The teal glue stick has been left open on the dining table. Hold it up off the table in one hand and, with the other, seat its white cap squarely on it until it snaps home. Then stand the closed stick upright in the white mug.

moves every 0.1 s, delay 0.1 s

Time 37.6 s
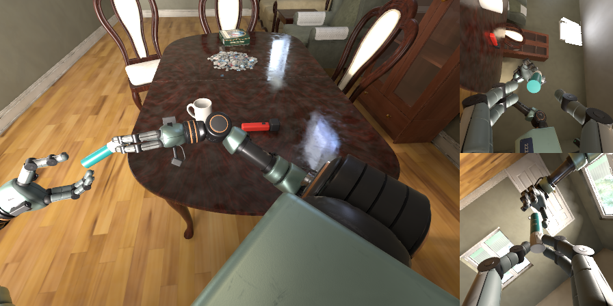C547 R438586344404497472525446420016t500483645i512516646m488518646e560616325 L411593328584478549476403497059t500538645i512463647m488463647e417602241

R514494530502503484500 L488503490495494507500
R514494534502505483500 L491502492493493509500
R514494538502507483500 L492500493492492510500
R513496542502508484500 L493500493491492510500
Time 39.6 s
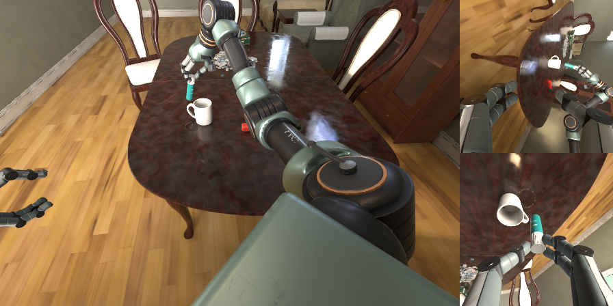C547 R469589434459587526419479445016t500484645i512516646m488518646e523577356 L395599318543550575524413544060t500539646i512462647m488462646e419613229

R508515519500511485500
R505514513500508487500
R503509507500505491500
R502504502501503494500
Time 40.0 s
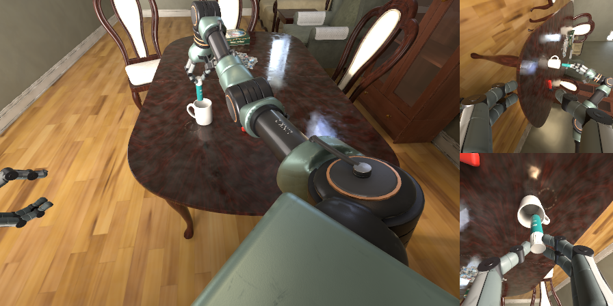C547 R473596443481594528410495458016t500484645i512516646m488518646e513565356 L395599318543550575524413544060t500539646i512462647m488462646e420613229

hold
hold
R500499498
hold
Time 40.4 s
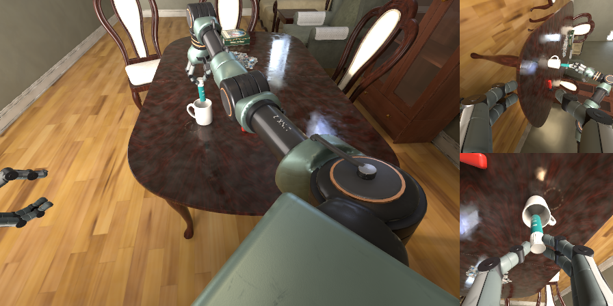C547 R474597444487595529408500460016t500484645i512516646m488518646e511563356 L395599318543550575524413543060t500539646i512462647m488462646e419613229

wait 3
R500498497
hold
hold
R501498497
hold
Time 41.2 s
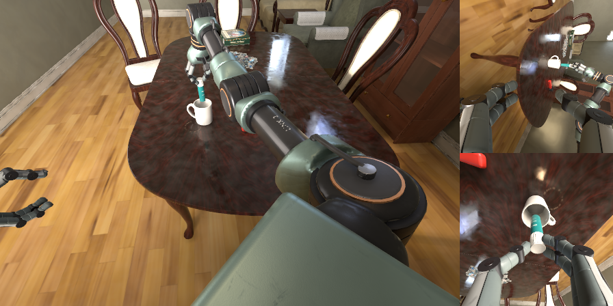C547 R473597444487595529408500460016t500484645i512516646m488518646e511563356 L395599318543550575524413543060t500539646i512462647m488462646e419613229

hold
R501504498
R500510498500500501500
R500520498
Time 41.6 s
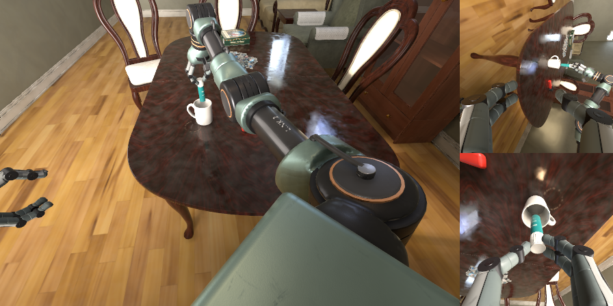C547 R474599444487595529408500460016t500484645i512516646m488518646e511565356 L395599318543550575524413543060t500539646i512462647m488462646e419613229

R500528499501500502500
R500533499501500502500t500509497i500492497m500490497
R501532499501500502500
R501529499
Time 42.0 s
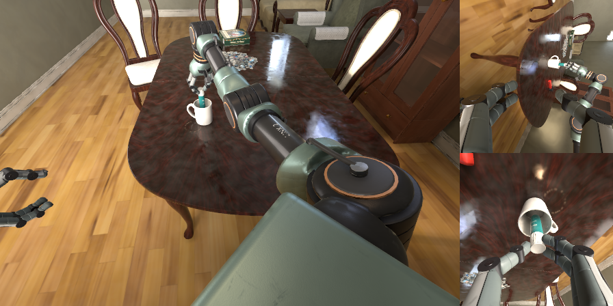C547 R473611444485594530408498460016t500484645i512516646m488517646e513573355 L395599318543550575524413544060t500539646i512462647m488462646e419613229

R500525498500500501500
R500519498
R501513498
R501508498
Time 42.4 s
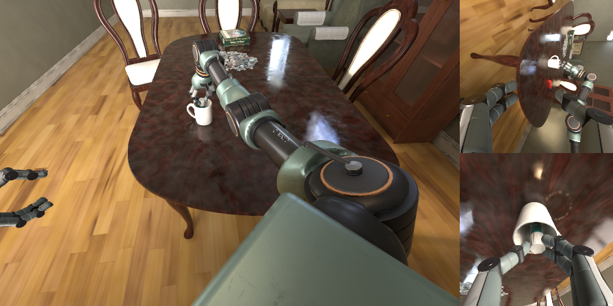C547 R473621445484594530408497460016t500483646i512516646m488517646e514576354 L395599318543550575524413543060t500539646i512462647m488462646e419613229

R500504497
hold
hold
hold
